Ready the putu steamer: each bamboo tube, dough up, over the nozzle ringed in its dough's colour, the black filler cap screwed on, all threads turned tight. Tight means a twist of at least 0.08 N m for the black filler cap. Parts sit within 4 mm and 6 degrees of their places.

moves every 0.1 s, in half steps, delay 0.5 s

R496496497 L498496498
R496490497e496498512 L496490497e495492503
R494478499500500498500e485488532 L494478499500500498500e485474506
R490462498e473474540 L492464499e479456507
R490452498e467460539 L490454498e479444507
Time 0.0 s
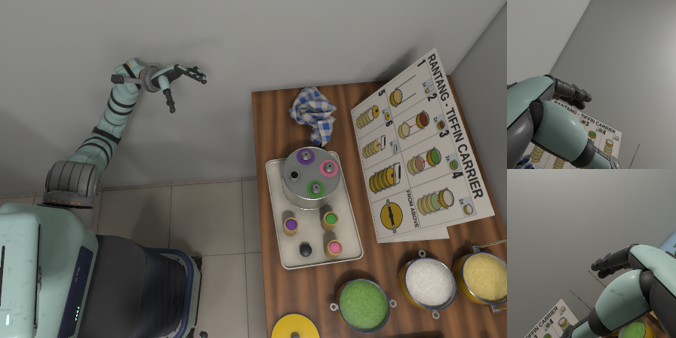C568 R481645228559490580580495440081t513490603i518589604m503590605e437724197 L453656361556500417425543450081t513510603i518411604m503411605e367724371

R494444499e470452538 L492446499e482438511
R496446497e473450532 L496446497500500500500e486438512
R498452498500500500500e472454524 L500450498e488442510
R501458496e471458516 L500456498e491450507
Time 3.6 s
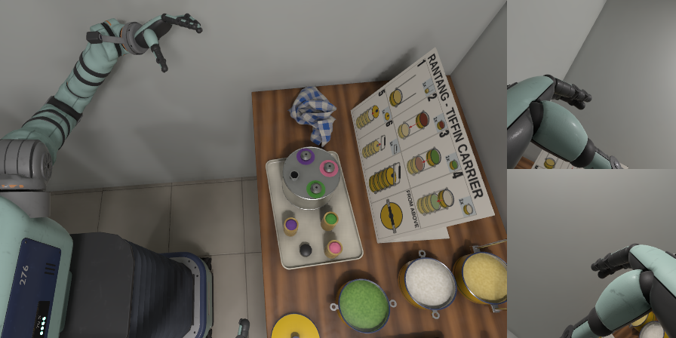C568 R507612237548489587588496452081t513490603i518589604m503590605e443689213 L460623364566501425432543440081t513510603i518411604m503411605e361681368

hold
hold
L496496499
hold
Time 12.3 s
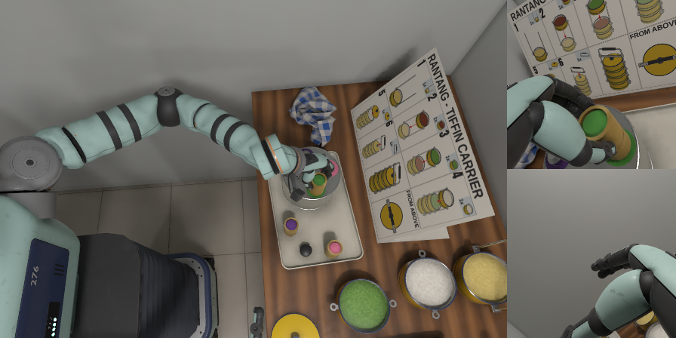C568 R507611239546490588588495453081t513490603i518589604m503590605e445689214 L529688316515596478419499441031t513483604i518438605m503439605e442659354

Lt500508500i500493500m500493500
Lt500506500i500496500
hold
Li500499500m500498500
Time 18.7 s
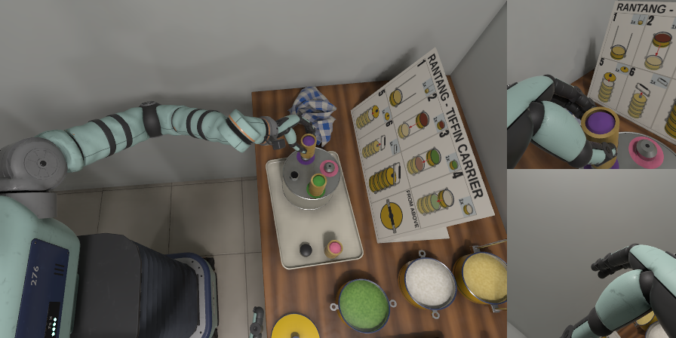C568 R507611239546490588588495453081t513490603i518589604m503590605e445689214 L524682340559575471456500410032t512484604i518440605m504439605e424678358

L498518499
L498518499501498503500
L498516499t501491499i499506499m500502500
L497510497500500500500t500497500i500502500m500501500
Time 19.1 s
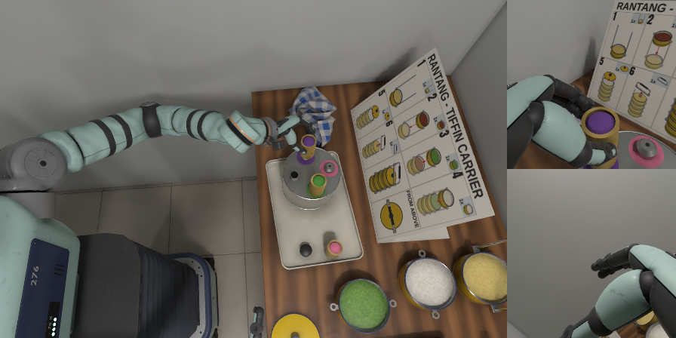C568 R507611239546490588588495453081t513490603i518589604m503590605e445689214 L524683340559575471456500410032t512484604i518439605m504439605e423679358

L497504497t500501500i500499500m500499500
L499500497t500501500i500499500m500499500
L499498497t500502500i500498500m500498500
L499496497501502498500t500502500i500498500m500497500
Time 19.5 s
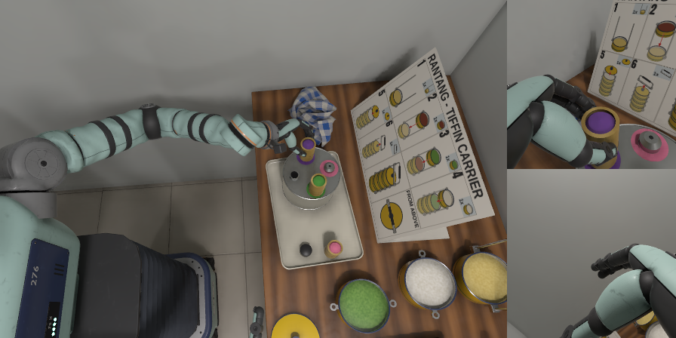C568 R507611239546490588588495453081t513490603i518589604m503590605e445689214 L524688340558576472456500410032t513484605i518439605m504439605e423680357

Lt500505500i500495500m500494500
Lt500506500i500493500m500493500
hold
Lm500497500
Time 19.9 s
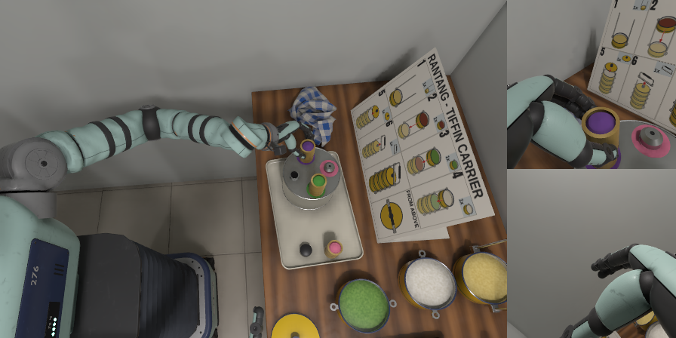C568 R507611239546490588588495453081t513490603i518589604m503590605e445689214 L524689340558576471456500410035t513486605i518437605m504438605e422681357

hold
L497486497
L497474497t500502500i499497500m500497500
L497454495t500503500i499496500
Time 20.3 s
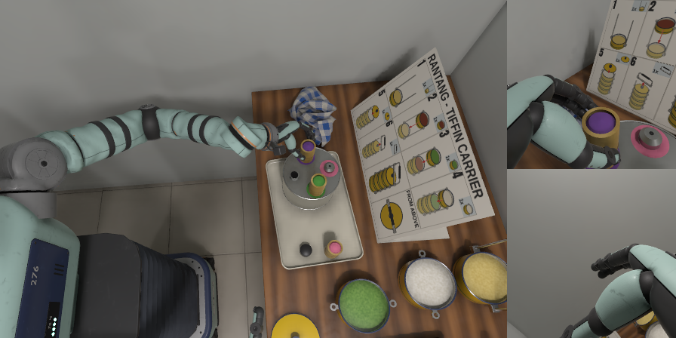C568 R507611239546490588588495453081t513490603i518589604m503590605e445689214 L524689340558576471455500411048t512492605i518431605m504431605e422681358

L499440489m500497500e525476502
L503444472500504500500i500499500
L508452450500508500500
L510470428499512497500
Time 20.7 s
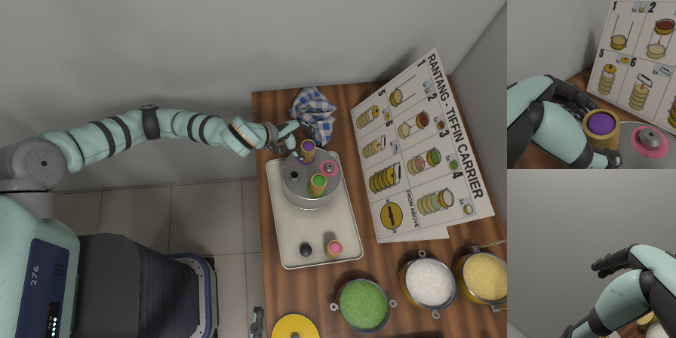C568 R507611239546490588588495453081t513490603i518589604m503590605e445689214 L523687340558576471455500411051t512492605i518429605m504429605e422680358

L514486410499514497500
L516494402499514497500
L516496398497516497500e535502457
L515502400497516495500e530500459
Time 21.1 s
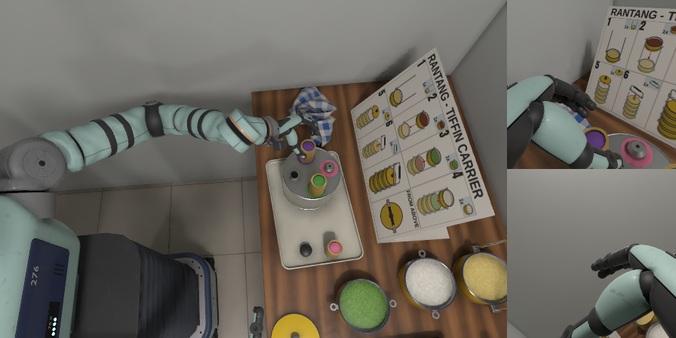C568 R507611239546490588588495453081t513490603i518589604m503590605e445689214 L525675334557576469453500412056t512495605i517427605m504427605e428676356

L516508404497516495500e526502458
L513524414497516497500
L512544424497516497500
L508562442499514496500
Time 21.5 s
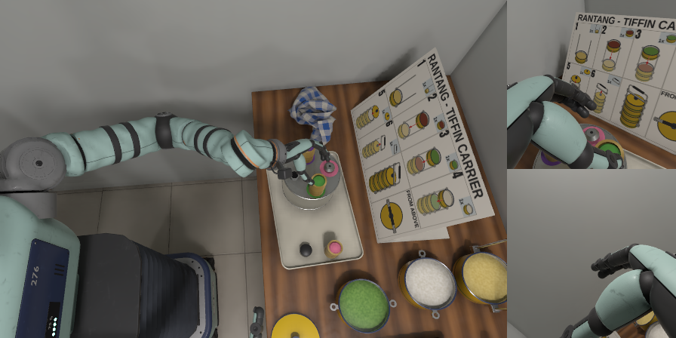C568 R507611239546490588588495453081t513490603i518589604m503590605e445689214 L529674313555574462443500418056t512495605i518427605m504426605e436677347

L505576458499512497500
L502580473498508499500e485520493
L500572487499504497500e486516498
L499554496
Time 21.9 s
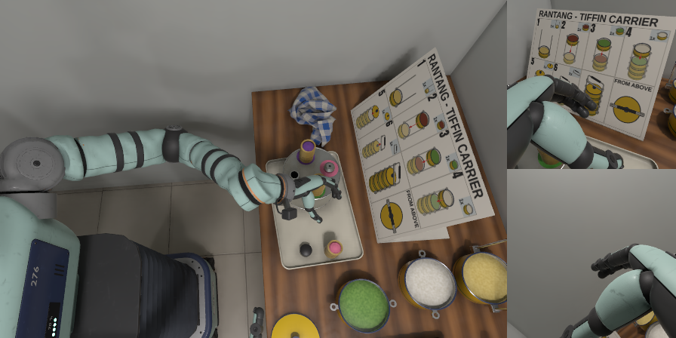C568 R507611238546490588588495453081t513490603i518589604m503590605e445689214 L532680293552572454434500425056t512495605i518427605m504426605e440679338

L498532499
hold
L496502499
hold
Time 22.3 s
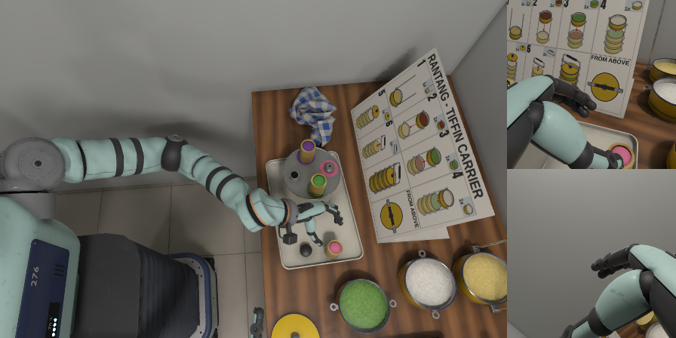C568 R507611238546490588588495453081t513490603i518589604m503590605e445689214 L534698286550571451429501429056t512495605i518427605m504426605e437684336

L498496499
hold
hold
hold
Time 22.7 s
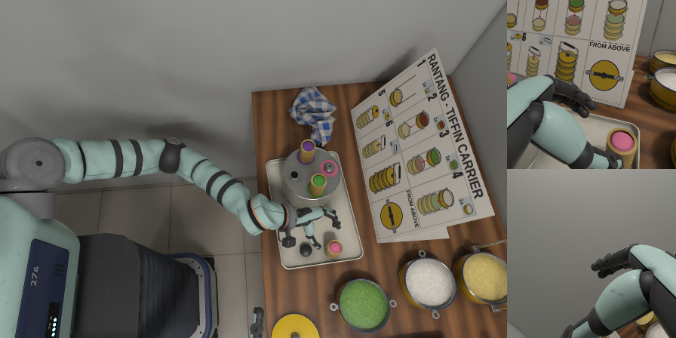C568 R507611238546490588588495453081t513490603i518589604m503590605e445689214 L534702286550571450429501429056t512495605i518427605m504426605e436686335

L497496501
hold
L498496499
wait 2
L501502496i500501500
L505508491t500496500i500504500m500502500
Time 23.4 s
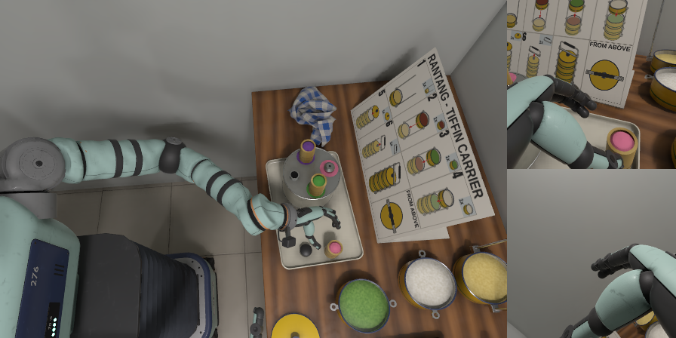C568 R507611239546490588588495453081t513490603i518589604m503590605e445689214 L534702286550571450429501429056t512495605i518427605m504426605e436686336

L509518486t500499500i500502500
L512526483t500498500i500502500m500501500
L514530481499500502500i500499500m500501500
L512528483i500503500m500503500
L509524486t500493500i500508500m500508500
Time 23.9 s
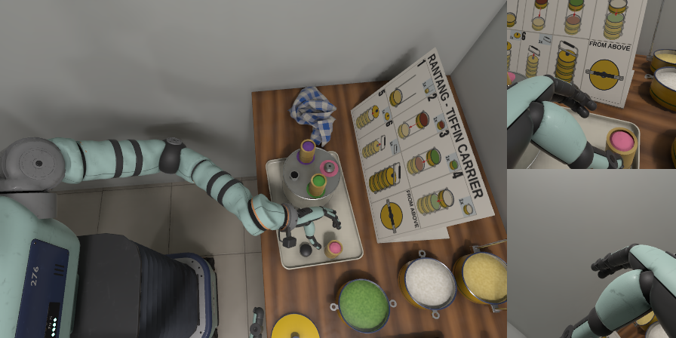C568 R507611239546490588588495453081t513490603i518589604m503590605e445689214 L534703285550571450429501429054t512494605i518428605m504427605e436686334

L507518490t500489500i500512500m500512500
L504510493t500489500i500511500m500512500
L501504496t500491500i500505500m500505500
Lt500499500i500501500m500500499
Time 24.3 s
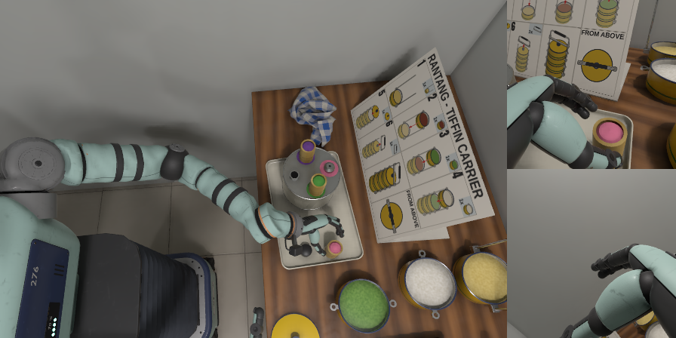C568 R507611238546490588588495453081t513490603i518589604m503590605e445689214 L538711281549571450429500430050t513492605i517431605m504430605e438686330

L498500499t500495498i500503499m500501499
Lt500491498i500506499m500503499
Lt500489497i500507498
L498494499t500488498i500508498m500504499
